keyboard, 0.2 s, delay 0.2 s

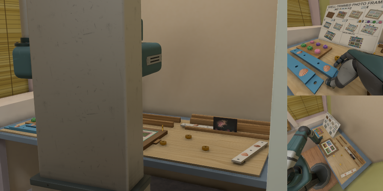R -347 435 1446, -59 79 17, 27 0 96, 30, tips 15 16 125, 15 77 125, 6 44 74. Base. Camera 1259, 0 19 98, 100 1 0

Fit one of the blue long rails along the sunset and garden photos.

> x12 thumb 0 3 0 index 0 -5 0
